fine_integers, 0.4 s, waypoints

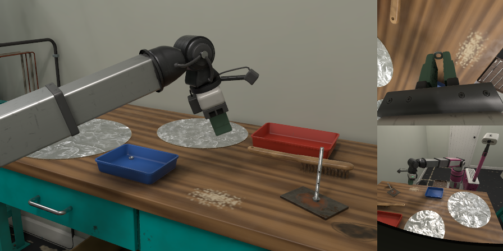R 431 748 147, 25 29 -92, 55 -83 -11, 14. Camera 793 -59 436, -46 83 -31, 87 49 1
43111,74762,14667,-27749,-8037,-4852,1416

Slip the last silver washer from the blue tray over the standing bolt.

59516,74762,16700,-28317,-6864,-6906,858
